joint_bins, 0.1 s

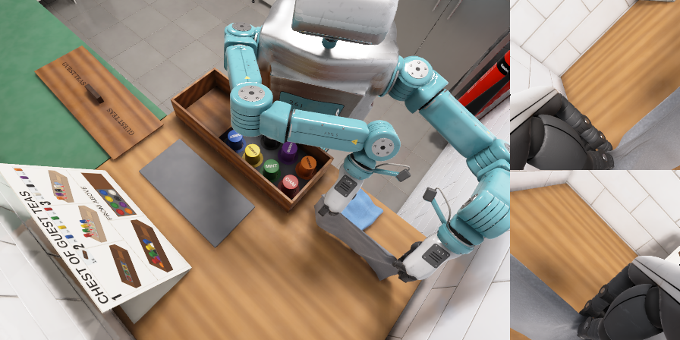R joints 120 -14 -86 77 72 -110 113, 501 105 150, -2 1 -100, 88 -47 -2, 0, tips 14 39 125, 22 51 126, 5 50 125. L joints 92 55 -53 97 79 -82 10, 596 281 150, -2 1 -100, -88 47 2, 0, tips 15 -37 124, 22 -49 125, 4 -46 125. Torso joints 174. Base. Camera 775 -49 844, -43 -8 -90, -25 97 3

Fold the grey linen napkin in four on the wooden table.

129 129 127 129 131 130 128 0 128 128 128 128 128 128 128 128 128 130 126 127 126 128 125 128 0 128 128 128 128 128 128 128 128 128 128 128 128 128
